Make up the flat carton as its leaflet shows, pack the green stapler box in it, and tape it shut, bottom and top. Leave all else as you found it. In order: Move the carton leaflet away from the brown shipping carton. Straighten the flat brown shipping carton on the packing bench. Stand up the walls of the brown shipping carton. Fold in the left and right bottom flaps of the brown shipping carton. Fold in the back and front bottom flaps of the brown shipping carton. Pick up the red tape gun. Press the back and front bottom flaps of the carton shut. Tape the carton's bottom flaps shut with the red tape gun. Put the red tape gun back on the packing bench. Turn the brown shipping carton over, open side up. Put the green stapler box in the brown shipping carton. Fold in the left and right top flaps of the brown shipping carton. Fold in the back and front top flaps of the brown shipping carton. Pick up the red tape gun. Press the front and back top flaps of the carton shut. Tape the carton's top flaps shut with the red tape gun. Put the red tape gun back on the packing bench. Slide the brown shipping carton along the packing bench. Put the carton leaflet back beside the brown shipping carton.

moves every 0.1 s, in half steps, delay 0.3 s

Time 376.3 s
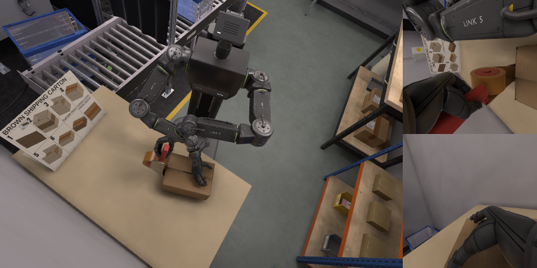C561 R557771329570561463467482407081t518489602i518588605m503590605r489588602l478582588e467735399 L499735340485565426582466453013t521473604i516444606m503450605r490458600l477453592e597692355

Rr500500501 L512496507477526475500r500501500
L512498505477524475500
R504508501 L511498503482520478500t487465478r500500499
Rr500501500l496494502 L511498501485514481500t487465478r500498501
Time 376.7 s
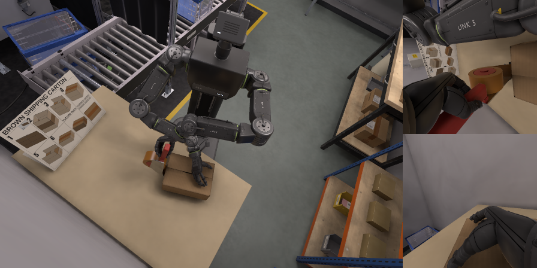C561 R557771329570561463467482407081t518489602i518588605m503590605r489588602l478580589e467735399 L499735340481560422575457449013t523472603i516443606m504450605r490456601l477453592e597690355

L508498500
Lm500506497r500502500
Rr500501499l496493502 Lr500501499
Lr500499500
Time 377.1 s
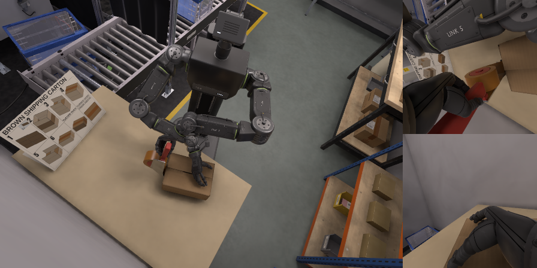C561 R557771330570561463467482407081t518489602i518588605m503590605r489589603l479580589e467735399 L500735341478555419565446446010t527469602i515442606m504451604r490456601l477453592e596688355

hold
Rl497494502 Lr500501500
L508496500499500494500
Rl497494502 L510492499
L514486498499500496500m501506498r500499500
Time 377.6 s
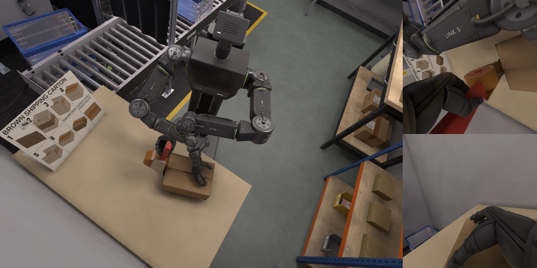C561 R557771330570561463467482407081t518489602i518588605m503590605r489590602l479580589e467735399 L500735341478554419564445446009t527469602i515442606m503452604r490456601l477453592e596688355

Rl497493502 L518480499498500499500r500497501
Rl498493502 L524474498499498502500
L530470495499498504500r500501500
L533468494502498508500
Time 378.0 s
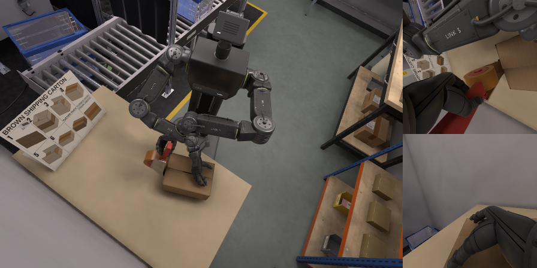C561 R557771330570561463467482407081t518489602i518588605m503590605r489590602l479580588e467735399 L501733341477554419564446445009t528469602i515442606m504452604r490457601l477453592e598688355

L537470493502498510500
L539472492506498515500r500499500
L543476491509496518500
Rl498495502 L547482490512492524500
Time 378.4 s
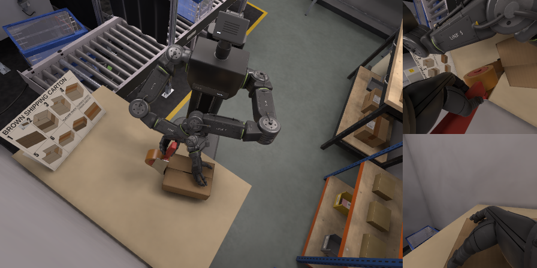C561 R557771330570561463467482407081t518489602i518588605m503590605r489590602l480578589e467735399 L505729340473553420568451445009t528468602i515442606m504452605r490457601l477453592e604687355

L549486490516490529500m500506497r500501499
L551488491519488532500
L553492491522486536500r501502499
L553494491524486537500
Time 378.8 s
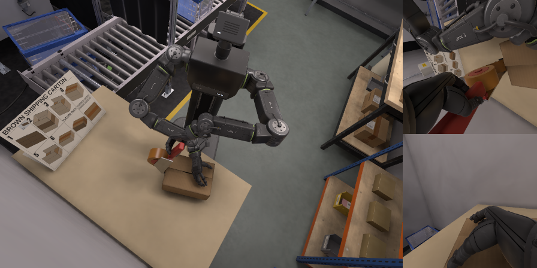C561 R557771330570561463467482407081t518489602i518588605m503590605r489590602l481578589e467735399 L511726339468554422575465445009t528469602i515442606m504452605r490456601l477453592e615691355

L553498489524486537500
L553502489523488535500i500532486m501507496r500501500
L553506489523490533500
Rl497496501 L549506492520490528500i499534484m501509496
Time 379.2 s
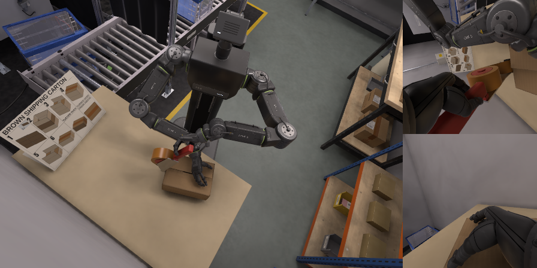C561 R557771330570561463467482407081t518489602i518588605m503590605r489590602l481577589e467735399 L518725337461555426584489447010t526469603i516442606m503451605r491458600l477453592e628699356

L547504490516492523500
Rl497497501 L540500494512494515500m500509496r500499500
L532500496508496508500
hold
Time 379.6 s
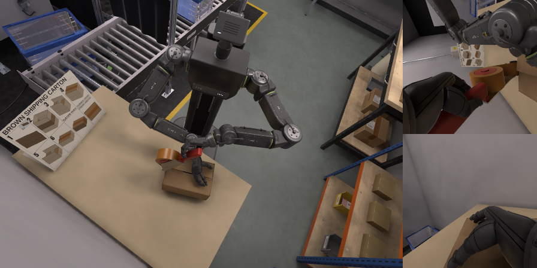C561 R557771330570561463467483407081t518489602i518588605m503590605r489590602l481577589e467735399 L526726336455556430587510452012t525470603i517442606m504450605r490459600l477453592e639706361

L510500499r500501500
hold
hold
L502500501500500498500r500499500
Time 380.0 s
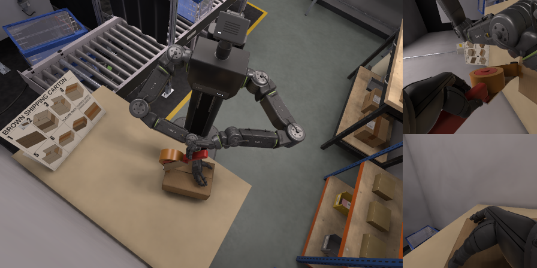C561 R557771330570561463467482407081t517490602i518588605m503590605r489590602l481578589e467735399 L529725335453556431587516454012t525471603i517442606m504450605r490458600l477453592e643707363

hold
hold
Lr500501500
hold
L502500501497504497500
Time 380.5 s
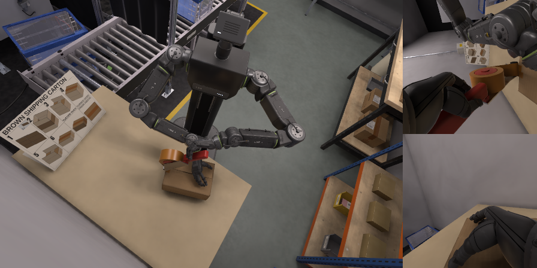C561 R557771330570561463467482407081t517490602i518588605m503590605r489590602l481578589e467735399 L530726335453556431587517454012t525471603i517442606m504450605r490458600l477453592e643707363

L502500501493506498500r500499500e502484500
L504500501491512496500
Rl496496502 L507502502489514497500
L510502499487516497500r500501500
L514502497489514499500
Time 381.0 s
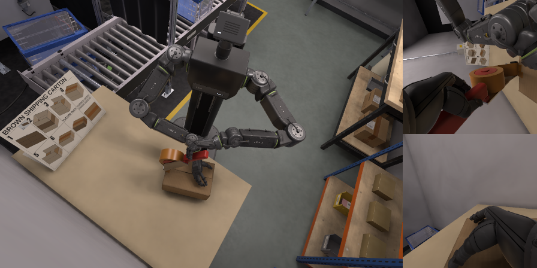C561 R557771330570561463467482407081t517490602i518588605m503590605r489590602l481578589e467735399 L530726335451554431586515451012t525471603i517442606m504450605r490458600l477453592e644706363

L518500491491510498500i499532485
Rl497497501 L518500491495506497500i499531486r500499500
L516498492497504497500i499533484r500498501
hold
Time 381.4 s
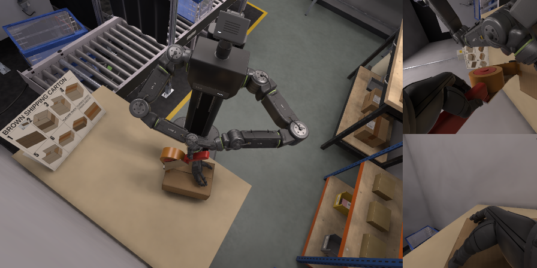C561 R557771330570561463467482407081t516491603i518588605m503590605r489590602l481577589e468735399 L531726335446550432582513444012t524471603i517442606m504450605r490459600l477453592e646702364

Rl497498501 L507500496r500501500
hold
Lr500500499
Lr500498500
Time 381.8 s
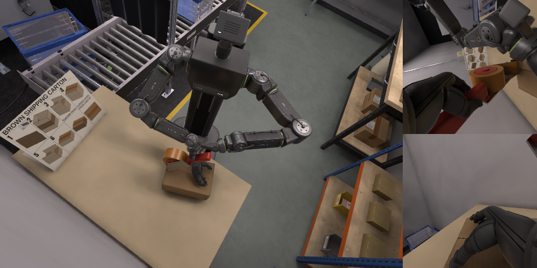C561 R557771330570561463467482407081t516491603i518588605m503590605r489590602l481578589e468735399 L533725333445549433581512442012t524471603i517443606m504450605r490457601l477453592e648700365

Rl497498500
Lr500502500
Rl497499500 L499500502497502497500
L499500504494504493500
R503502505l497498501 L500498506491506490500r500498501
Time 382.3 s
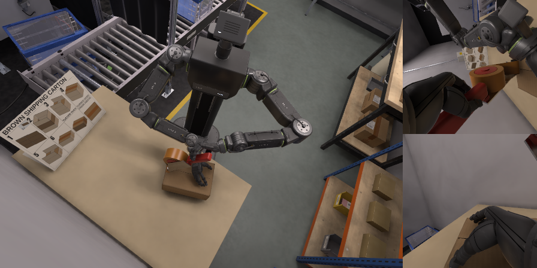C561 R557771330570561463467482407081t516491603i518588605m503590605r489590602l481578589e467735399 L533725333445549433581512442012t524471603i517443606m504450605r490457601l477453592e648700365

R505498511r500500501 L501498506489508488500t488464477i499533484m500509495r499496501
R506490523l497497502 L503496503489508488500
R507482537t497501499 L506496500491506490500i499532485r500500499
R508476554498498500500t496500499l498497501 L510498499494504491500i500530486r501503499
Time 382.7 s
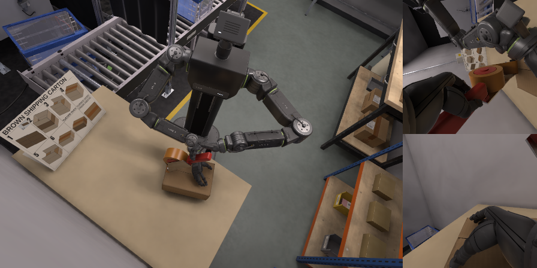C561 R557771330570561463467482407081t515492603i518588605m503590605r489590602l480578589e467735399 L533725334444549433580507440012t524471603i516443606m504450605r490457601l477453592e647698365

R504474571498496499500t500497500l500504499e477498514 L516498496494504493500
R499476587500494498500t501496501l499511496 L521500495
R494480598500492500500l499511496 L529500491i500533484e518496512
R486484599500488502500t499498500l499507497 L536500489499500496500
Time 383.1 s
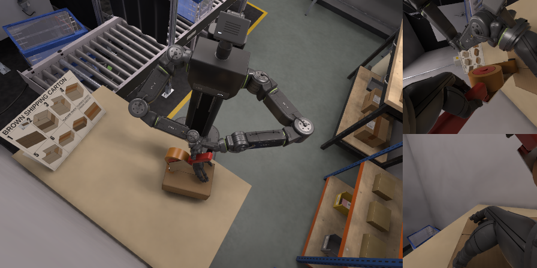C561 R558768337570561463468482407081t511494603i518588605m503590605r489590603l478576590e465735401 L535725333444548433578503437012t524471603i516443606m503451604r490458600l477453592e648697365

R474486591501486506500t501499500 L543500489499498496500i500532485r499499500
R459488572504480509500 L553500489499494496500i500531486
R442488554508478515500l500501500e433438536 L561502489499492496500
R430488534509476518500e430420534 L567502489499490496500
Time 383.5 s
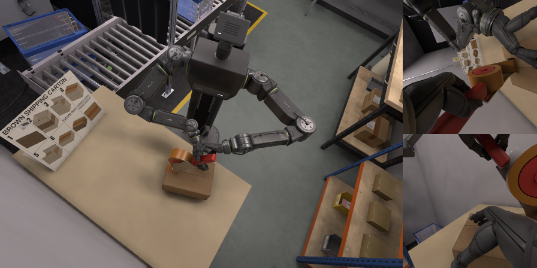C561 R556765352572561467472481406081t512490603i518588605m503590605r489590603l477587586e459735406 L540724332444548433577502437012t524471603i516443606m503451604r490458600l477453592e652697368

R427490523509476520500e434414533 L567502489499488496500
R436492514507478519500e447422528 L557502490497490497500
R451492508505484513500e462440522 L544502493497492497500
R468494506504490509500e479464514 L528502495
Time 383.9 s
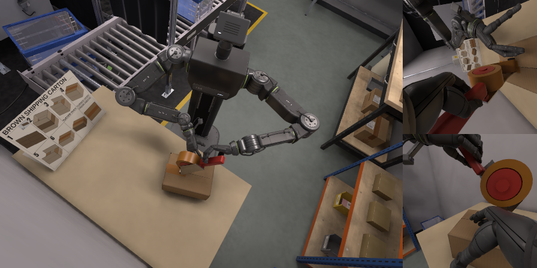C561 R546764360569569478485484402081t513490603i518588605m503590605r489590603l477588586e448725412 L550724330447548430580502441012t524471603i516443606m503451604r490457600l477453592e659698373

R484496504e489482507
Re496492501
hold
hold
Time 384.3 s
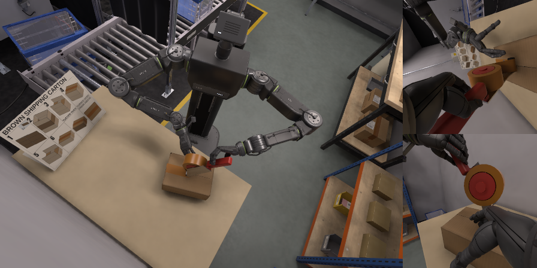C561 R540763361566573485493485401081t513490603i518588605m503590605r489590603l477588586e443718415 L555725329449548428582502443012t524471603i516443606m503451604r490457600l477453592e663698377

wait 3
R499500502
hold
R497500503
hold
hold
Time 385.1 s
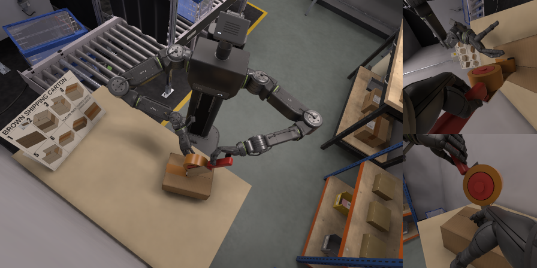C561 R540763361566574485494486401081t513490603i518588605m503590605r489590603l477588586e443718415 L556725329450548428582502443012t524471603i516443606m503451604r490457600l477453592e663699377

hold
R493498496496496507500 L506500500
R483494490492494517500 L514500498
R468490481483488531500 L526502496
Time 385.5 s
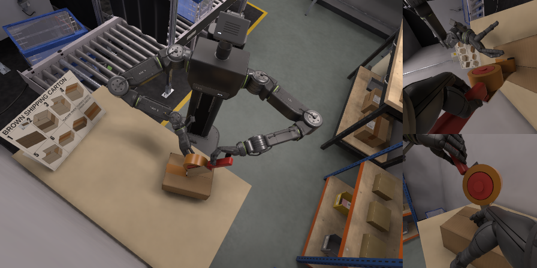C561 R539763361566574485494486401081t513490603i518588605m503590605r489590603l477588586e443718415 L556725329450548428582502443012t524471603i516443606m503451604r490457600l477453592e663699377

R454484473476484545500 L538502495498502499500
R442482467471478557500e494424491 L548502492
R435480463467476566500 L551502491496502499500
R432480461467474566500 L553502491
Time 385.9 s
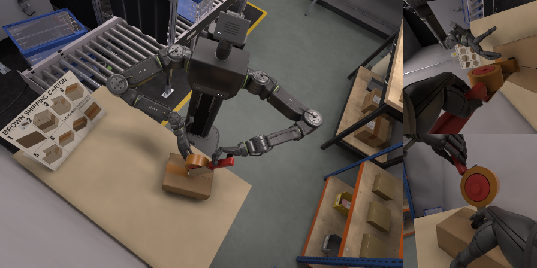C561 R535762358556581482501478402081t513490603i518588605m503590605r489590603l477588586e442713415 L559725328449548428582502443012t524471603i516443606m503451604r490457600l477453592e665700379

R434484459468474562500 L551502491495502497500
R435490457474468550500 L548502492
R439500456478464536500 L542500494
R443508453485458522500 L535500493
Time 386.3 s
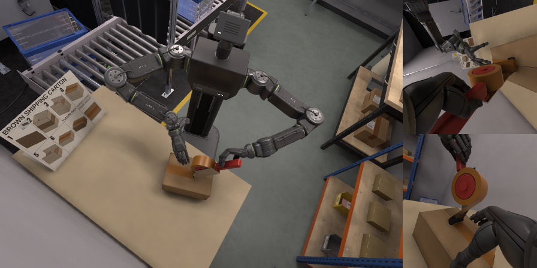C561 R524760351529592472525465410081t513490603i518588605m503590605r489590603l477588586e441701414 L567725327448546428582502442012t524471603i516443606m503451604r490457600l477453592e669702384

R444514450492454510500 L532500494497498497500
R446518450497450503500 L530502495
R448520451498450499500 L528502495
R455522460498456499500 L530502495500498498500
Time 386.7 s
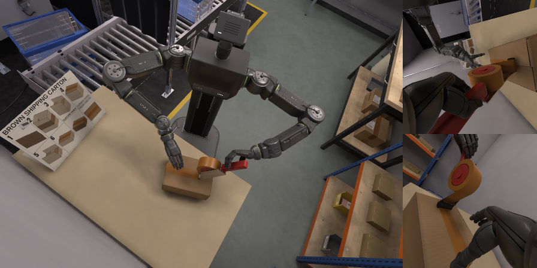C561 R514761343520593468549462422081t513490603i518588605m503590605r489590603l477588586e440696416 L573724326448546428581502442012t524471603i516443606m503451604r490457600l477453592e672702388

R465522468498464499500 L533502494
R478524479500476500500 L540502494500496500500
R491526488500486500500 L544504495503496503500
R500526494 L546506494507496511500
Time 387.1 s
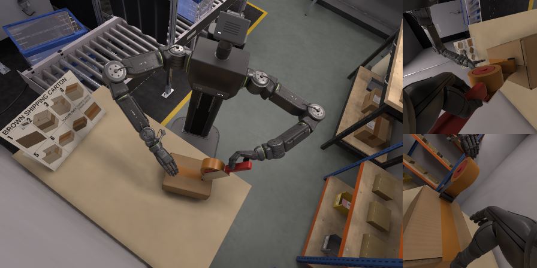C561 R507764336528592473567461437081t513490603i518588605m503590605r489590603l477588586e441696414 L577725325448545427582502443012t524471603i516443606m503451604r490457600l477453592e674702391

R504524499 L547508496513496517500
R506520500 L542510495517494525500
R508518500 L538510496520494530500i499532485m501508496r501501500
R508514500 L531508498520496530500
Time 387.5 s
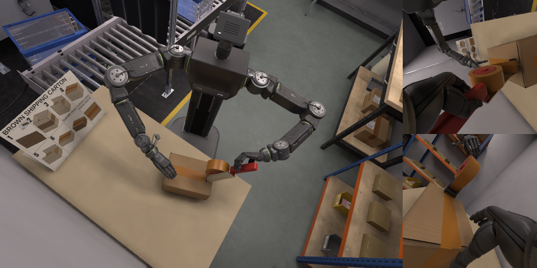C561 R506769334530592475571461441081t513490603i518588605m503590605r489590603l477588586e443699411 L584725324447545428583509445012t523472603i517443606m503451604r490457600l477453592e676703395

R506512500 L526506497517496525500e503524512
R504508501 L522506498514498521500e502546514
R504506501 L520506499511498518500e499556513
R504506501 L520506497511498518500t494461477i497527487r501509496e497558511
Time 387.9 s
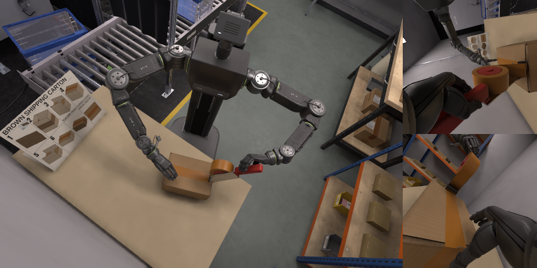C561 R508771334530592475571461441081t513490603i518588605m503590605r489590603l477588586e443701410 L589727323441543432581529449014t520473604i518444606m504449605r490456601l477453592e678704398

R505506503 L524502498512496522500t500458477i497518491m500509496r501514494l501506498e496562516
R507508502 L532504496516498531500e490578519
R509508502 L544510495521498540500i496513494m500508497e484598525
R512510499 L555520490524498547500t505455477i493508497r502514493l502508498e474612527
